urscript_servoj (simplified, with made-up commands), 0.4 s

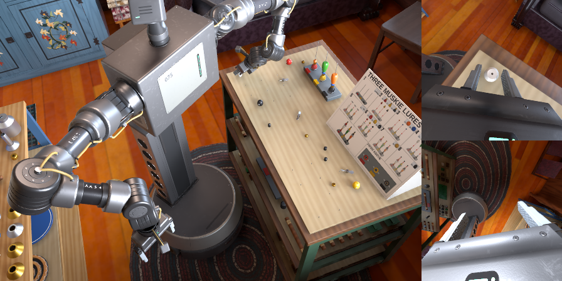R joints -41 123 21 131 -56 3 149, 366 -430 241, 0 0 -100, 0 -100 0, 110. L joints 47 81 -121 126 -63 -26 123, -25 496 49, -60 10 -79, 16 99 0, 44. Torso joints 806. Base. Camera 857 -604 1355, -44 41 -80, 76 64 -9
right: servoj([-0.7077, 2.1382, 0.3601, 2.2875, -0.9798, 0.0567, 2.6045])
right: rq_move(0)
left: servoj([0.8210, 1.4215, -2.1158, 2.2016, -1.1053, -0.4492, 2.1522])
left: rq_move(152)
set_torso([0.806])
set_base([0.000, 0.000, 0.0000])

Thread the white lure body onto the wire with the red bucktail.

left: servoj([0.8207, 1.4210, -2.1159, 2.2008, -1.1050, -0.4489, 2.1519])
left: rq_move(205)
set_base([0.000, 0.000, -0.0001])
